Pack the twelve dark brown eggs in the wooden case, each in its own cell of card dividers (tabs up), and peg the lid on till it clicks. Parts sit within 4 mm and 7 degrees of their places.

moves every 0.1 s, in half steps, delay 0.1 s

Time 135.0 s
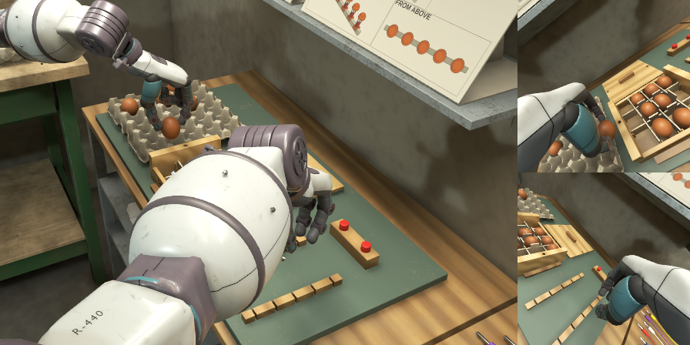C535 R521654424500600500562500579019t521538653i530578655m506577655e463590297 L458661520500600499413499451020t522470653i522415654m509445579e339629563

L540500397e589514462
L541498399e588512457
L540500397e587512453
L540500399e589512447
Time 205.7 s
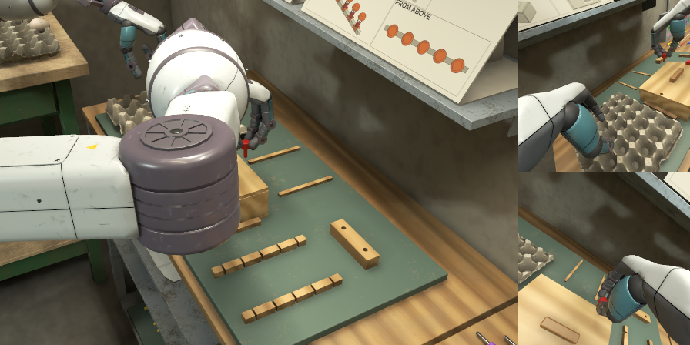C535 R492653498500600500587500550008t521543653i530574654m506570654e485584372 L438653573509598480401507486024t521473653i522411655m508445592e295616571

R410502567e493504587
R409502569e488498590
R413498570e484494589
R417506561e484504583
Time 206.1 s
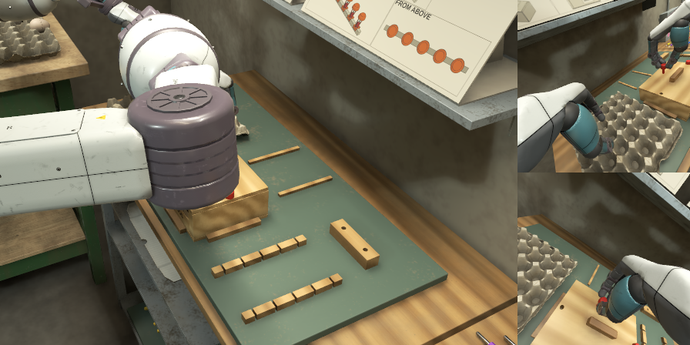C535 R473653513500600500587500550008t521543653i530574654m506570654e483584391 L438653573509598480401507486024t521473653i522411655m508445592e295617571

R441524542t500509497m500498499e485514562
R468532527
R489524511
R496522499
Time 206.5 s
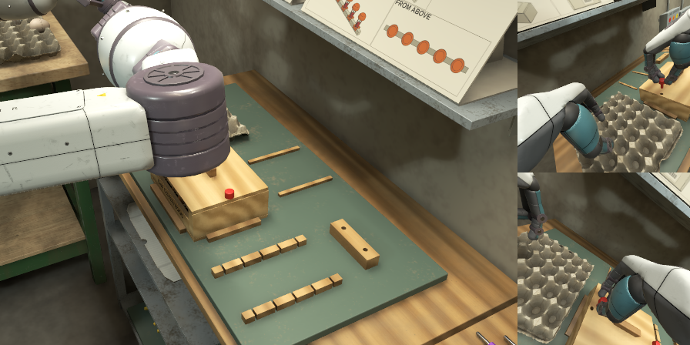C535 R462658521500600500587500550008t521544653i530574654m505570654e481587400 L438653573510598480401507486024t521473653i522411655m508445592e295616571

R501506498502500499500
hold
hold
hold
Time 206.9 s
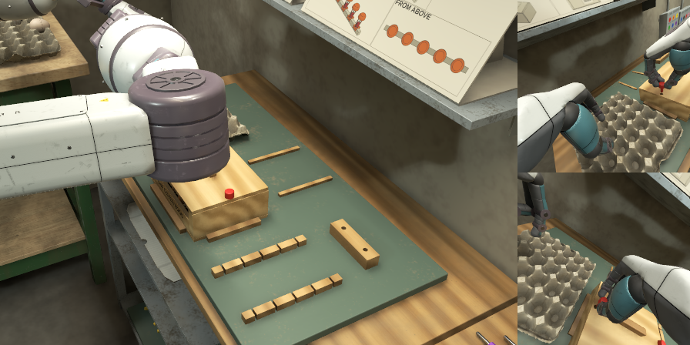C535 R462659521501600501587499550008t521544653i530574654m505570654e481588400 L438654573509598480401507486024t521473653i522411655m508445592e295616571

hold
R501506502
R503508503
R501510502
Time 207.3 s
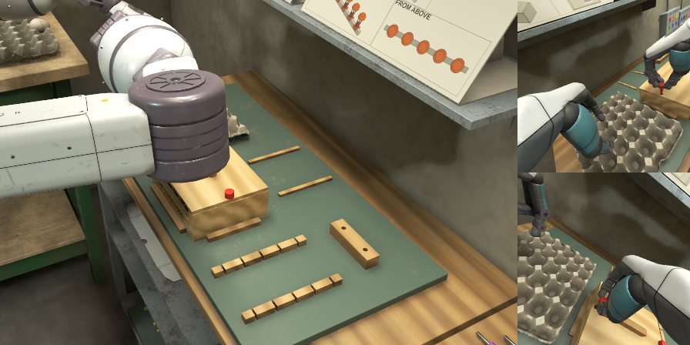C535 R462660521501600500587499550008t520544653i530574654m505570654e481589400 L438654573509598480401507486024t521473653i522411655m508445592e295616571

R500510500
R500512500
R500510500
R500508500
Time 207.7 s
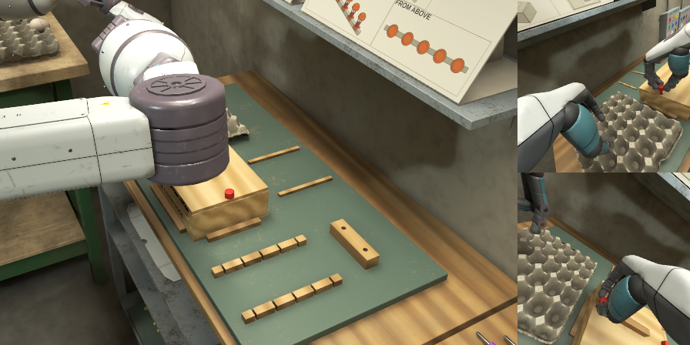C535 R463663521501600500587499550008t520544653i530574654m505570654e481590400 L438654573509598480401507486024t521473653i522411655m508445592e295616571

R500508500
R500508500
R500506500
R500504500
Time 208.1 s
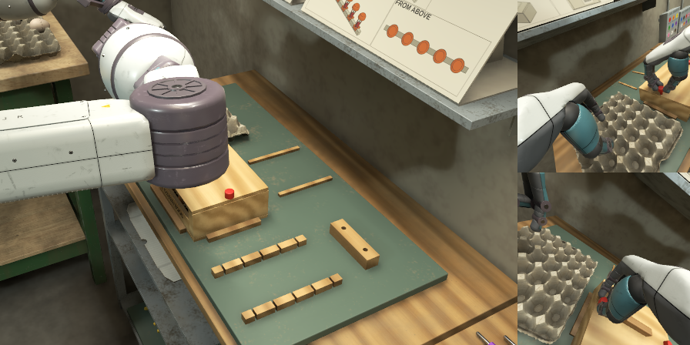C535 R463664521501600501587499550008t520544653i530574654m505570654e481591400 L438654573509598480401507486024t521473653i522411655m508445592e295616571

Rt502509498
hold
hold
Rt501505499i500496499m500499500
Rt500500499i500499500m500500501
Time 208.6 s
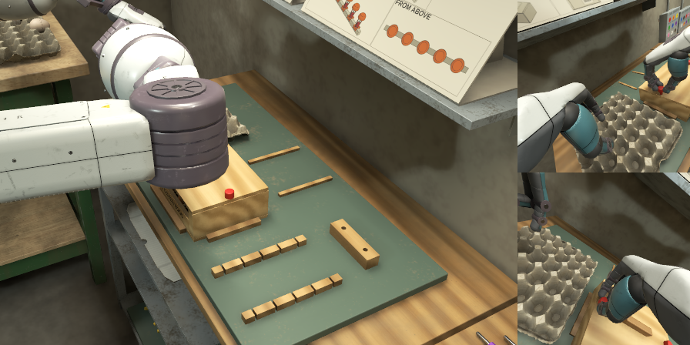C535 R462664521501600501587499550009t520543653i530574655m505570655e481591400 L438654573509598480401507486024t521473653i522411655m508445592e295616571

Rt500499500i500501500m500501500
hold
Rt500499500i500501500m500502500
Ri500501500m500502500
Rt500495500i500505500m500506500
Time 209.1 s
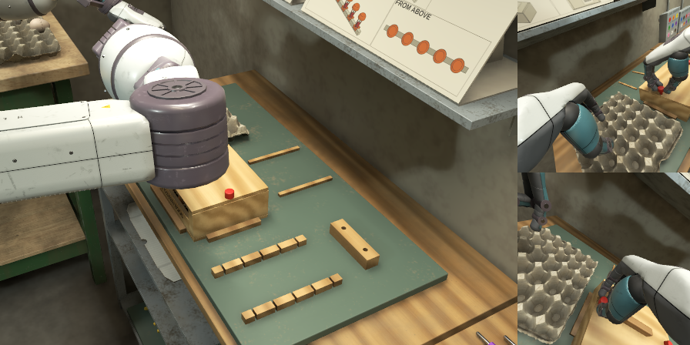C535 R462664521501600501587499550012t520541653i530576655m505572654e481591400 L438654573509598480401507486024t521473653i522411655m508445592e295616571

Rt501494500i500507500m500509500
Ri500505500
Rt501498500i500501500m501503500
R500492500i500498500
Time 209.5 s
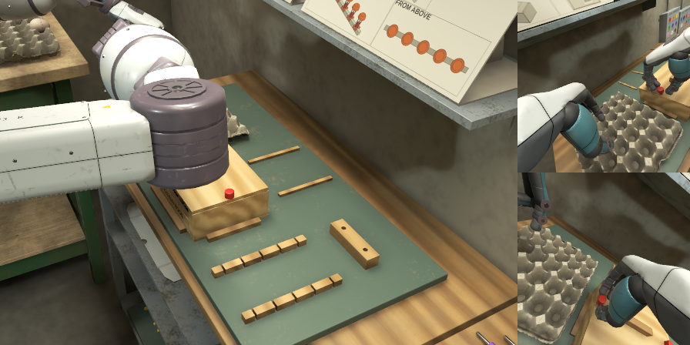C535 R462664521501600501587499550025t521536653i530582655m505580654e481591400 L438654573509598480401507486024t521473653i522411655m508445592e295616571

R500476500e499480502
R502470494499500502500i500499500
R504476486
R504486485
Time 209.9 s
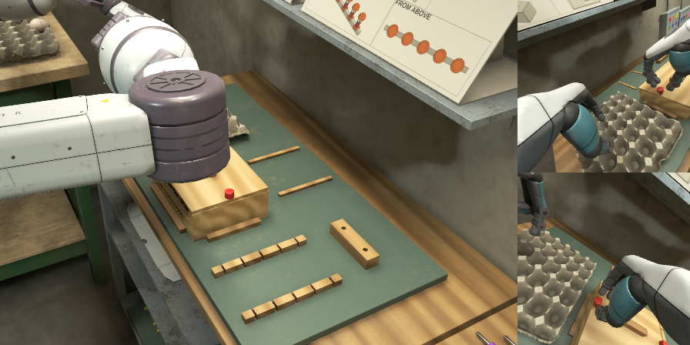C535 R463660520500600500587500550024t521536653i530580655m506580654e481588399 L438654573509598480401507486024t521473653i522411655m508445592e295617571

hold
hold
hold
R501502502498500499500t500501500i500498500m500499500
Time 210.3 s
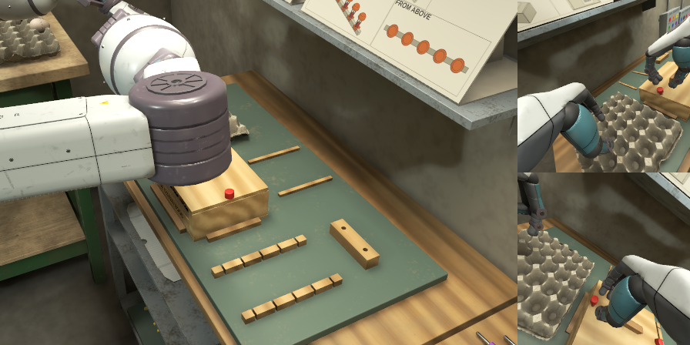C535 R463659519500600500587500550024t521536653i530580655m506580654e481588398 L438654573509598480401507486024t521473653i522411655m508445592e295617571

R503502503t500504500i500495500m500495500
R503502503i500495500
R502504501t500504500i500495500m500495500
Rt500503500i500495500m500495500
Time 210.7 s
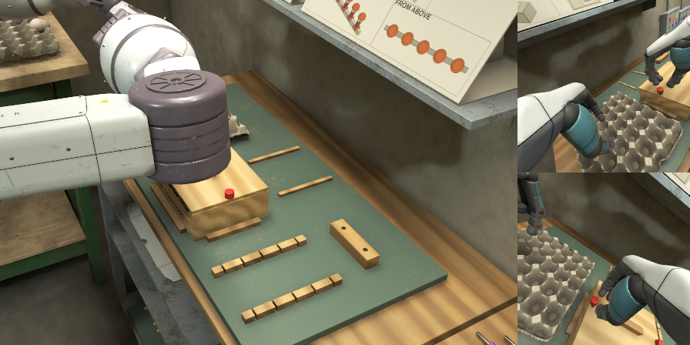C535 R464659519500600500587500550015t521539653i530575655m506575654e481588398 L438654573509598480401507486024t521473653i522411655m508445592e295617571

R500502500t500503500i500495500m500495500
R500502500t500503500i500494500m500495500
Rt500504500i500494500m500495500
R500504500t500504500i500494500m500495500
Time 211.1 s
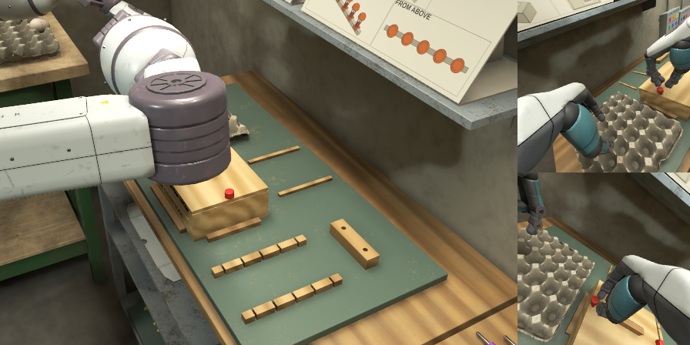C535 R464660519500600500587500550005t522543653i530568655m506569654e481588398 L438654573509598480401507486024t521473653i522411655m508445592e295617571

R500504500t500504500m500496500
R498508499t500504500
R496512499t500504500
R497518497t500504500
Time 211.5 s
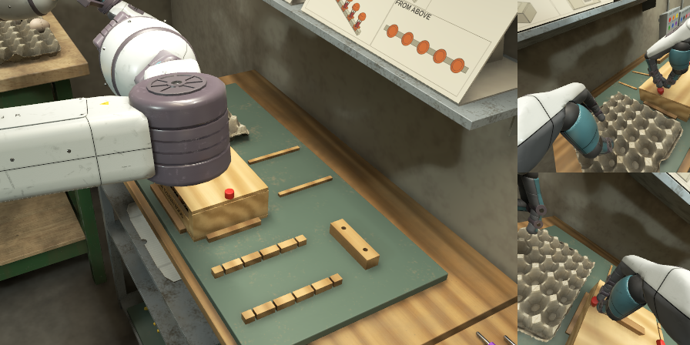C535 R463660519500600500587500550000t522548653i530564655m506565654e481589398 L438654573509598480401507486024t521473653i522411655m508445592e295617571

R497522497t500501500i500498499m500499500
R499526498t500508497i500492497m500496498
R500522500t500503499i500498499m500498500
R500522500e499504504
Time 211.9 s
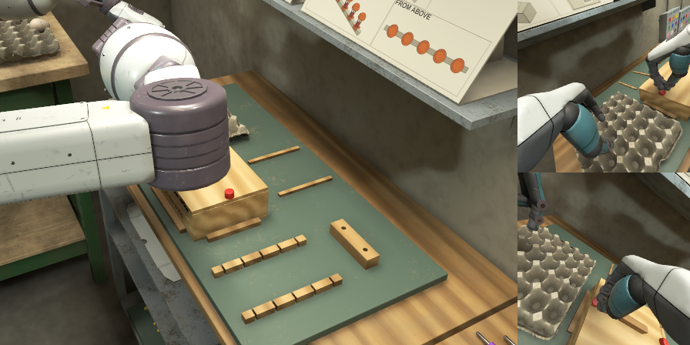C535 R463663519500600500587500550000t521549653i530562654m506562654e481590398 L438654573509598480401507486024t521473653i522411655m508445592e295617571

R498524499i500498499m500501500
R498528499t501507498i500495499m500499499
R498534499t502516495i499489497m500496498
R498540499t503524491i499485494m500494497
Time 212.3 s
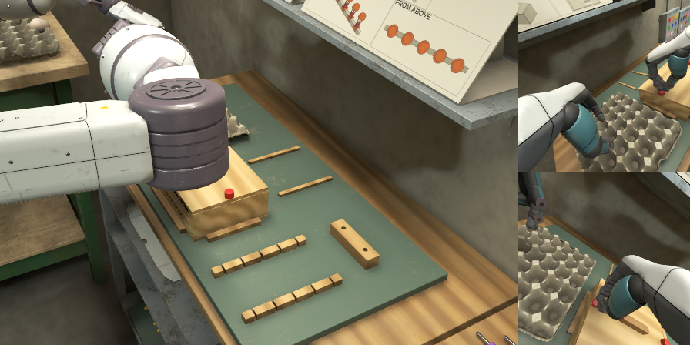C535 R463664519501600501587499550000t521548653i530560654m506561653e481590398 L438653572509598480401507486024t521473653i522411655m508445592e295617571

R497544497i499489494
R497544497t503518494i499493496m500499499
Rt504523491i498486494m501496498
hold
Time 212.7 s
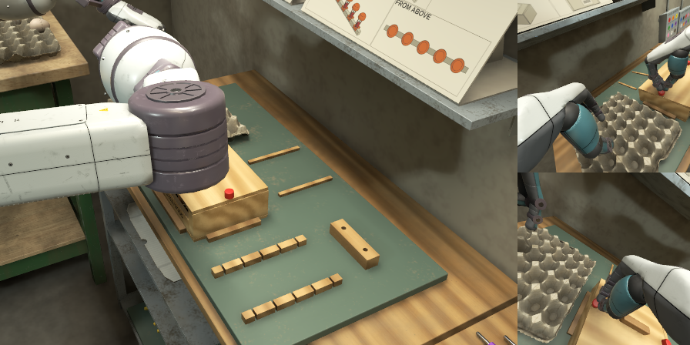C535 R464664519501600502587498550000t519550653i528561654m506560653e481591398 L437653572509598480401507486024t521473653i522411655m508445592e295617571

R497542497
hold
hold
R492534498
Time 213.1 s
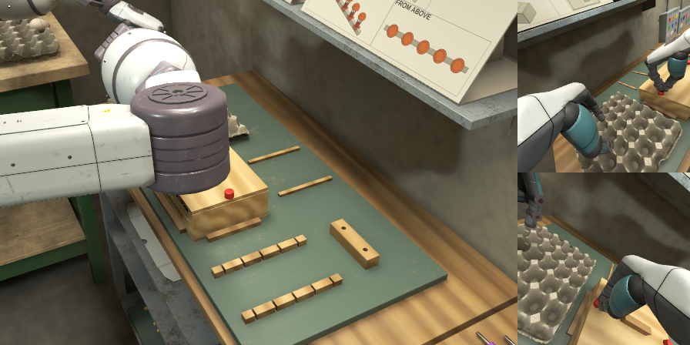C535 R464665519501600501587498550000t519550653i525563655m507560653e481591398 L438653572509598480401507486024t521473653i522411655m508445592e295617571

R492538498
R492542498
R492544498
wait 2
R492548498
R492552498
R493556496
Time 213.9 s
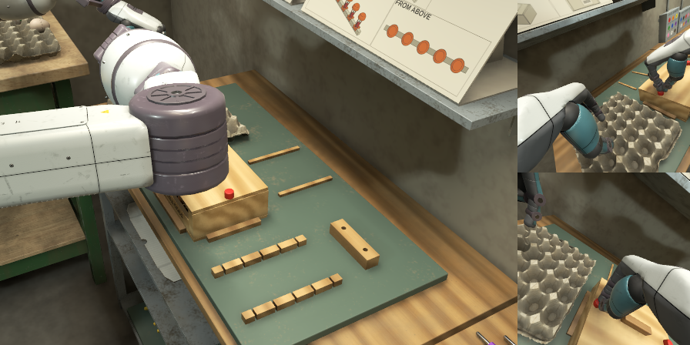C535 R464665519502600502587497549000t519550653i525562654m507560653e481592399 L437653572510598480401507486024t521473653i522411655m508445592e295617571

R492558498
hold
hold
R492526498t505519493i503485494m500498499e498500506
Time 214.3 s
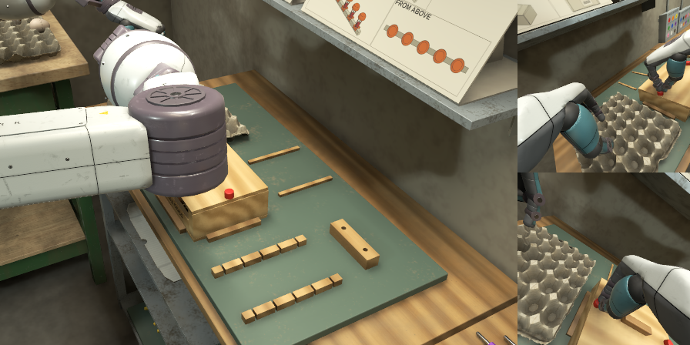C535 R464665519502600502587497549000t519550653i525562654m507560653e481592398 L437653572510598481401507486024t521473653i522411655m508445592e295617571

R492498498t504505497i503498498m499508501e499486504
R491490502t503488500i503514500m499519501e499488504
R491488504t502481501i502521501m500517502e498492506
R492490506t501483502i501518500m500515501
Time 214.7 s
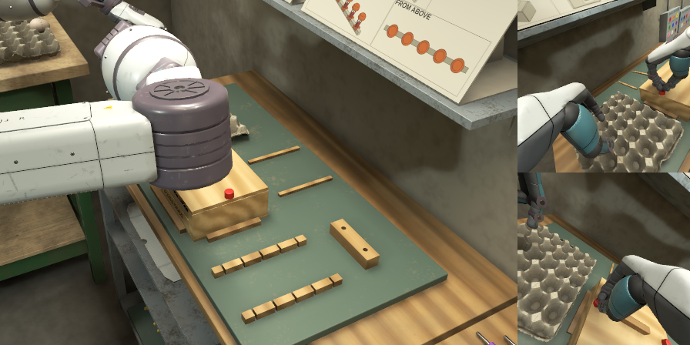C535 R463664520500600500587500550014t521541652i529575655m506576654e481590399 L438654573509598480401507486024t521473653i522411655m508445592e295617571

R496494507i501509500
R498498508
R501502504t500499500
hold
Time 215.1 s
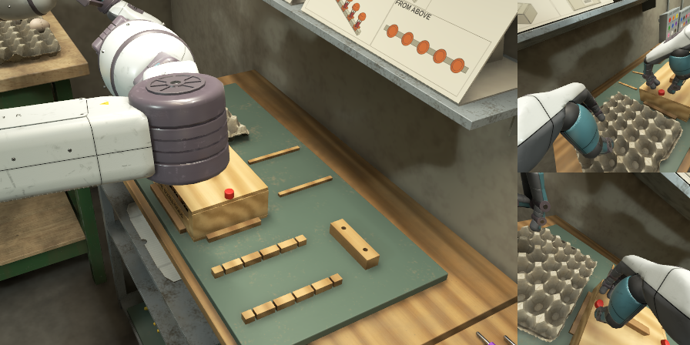C535 R463663521500600500587500550031t521532653i529584655m506584654e481589400 L438653573509598480401507486024t521473653i522411655m508445592e295617571

hold
hold
hold
hold
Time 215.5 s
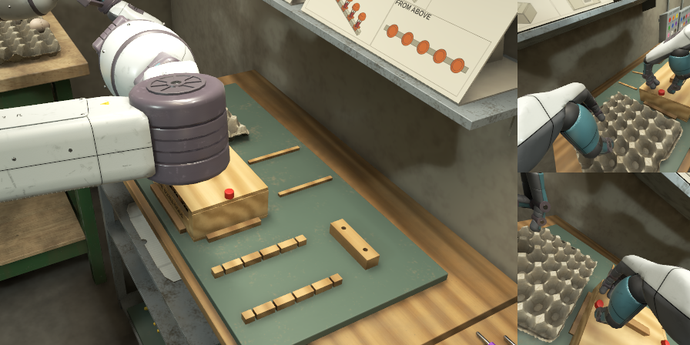C535 R463663521500600500587500550031t521532653i529584655m506584654e481589400 L438653573509598480401507486024t521473653i522411655m508445592e295617571

R500504500
hold
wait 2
R501512498t500504500i500496500m500497500
R501524496502500501500t500506500i500494500m500495500
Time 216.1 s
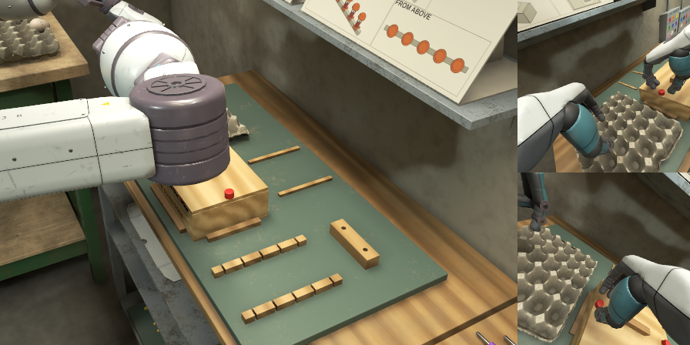C535 R463663521500600500587500550031t521532653i529584655m506584654e481590400 L438653573509598480401507486024t521473653i522411655m508445592e295617571

R501530496i500494500
R501522498t500505500i500494500m500495500
R500512500t500505500i500494500m500495500
Rt500505500i500496500m500495500
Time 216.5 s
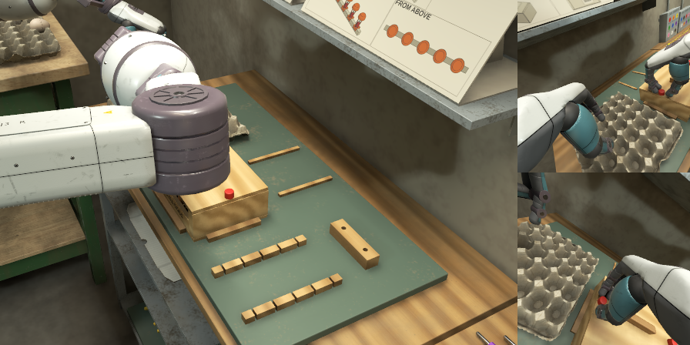C535 R463668520500600501587500550018t521538654i529577655m506577654e481593400 L438653573509598480401507486024t521473653i522411655m508445592e295617571

Rt500506499i500499499m500495500
Rt500507499m500495500
R500508500m500495500
R500508500t500506500m500498500
